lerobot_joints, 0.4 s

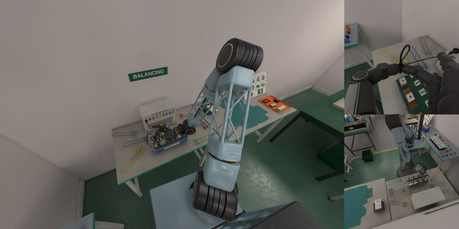R joints 36 39 25 142 92 46 -86, 514 141 224, 28 83 -48, 93 -35 -5, 4, tips 0 -17 159, 30 94 176, 0 11 161, -30 95 177. Torso joints 600. Camera 17 176 954, 67 -23 -71, -33 -94 0
{"j1.pos": 36.3, "j2.pos": 39.5, "j3.pos": 24.8, "j4.pos": 142.2, "j5.pos": 91.7, "j6.pos": 45.9, "j7.pos": -85.9, "grip.pos": 3, "thumb_x.pos": 0.0, "thumb_y.pos": -16.6, "thumb_z.pos": 158.5, "index_x.pos": 30.3, "index_y.pos": 94.4, "index_z.pos": 176.4, "middle_x.pos": 0.0, "middle_y.pos": 10.6, "middle_z.pos": 161.0, "ring_x.pos": -30.3, "ring_y.pos": 94.9, "ring_z.pos": 176.5, "t1.pos": 599.5}

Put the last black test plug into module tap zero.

{"j1.pos": 34.9, "j2.pos": 48.0, "j3.pos": 20.8, "j4.pos": 139.6, "j5.pos": 92.4, "j6.pos": 49.2, "j7.pos": -96.4, "grip.pos": 0, "thumb_x.pos": 0.0, "thumb_y.pos": 2.4, "thumb_z.pos": 145.5, "index_x.pos": 30.3, "index_y.pos": 94.3, "index_z.pos": 176.5, "middle_x.pos": 0.0, "middle_y.pos": -19.3, "middle_z.pos": 138.0, "ring_x.pos": -30.3, "ring_y.pos": 94.8, "ring_z.pos": 176.6, "t1.pos": 600.0}
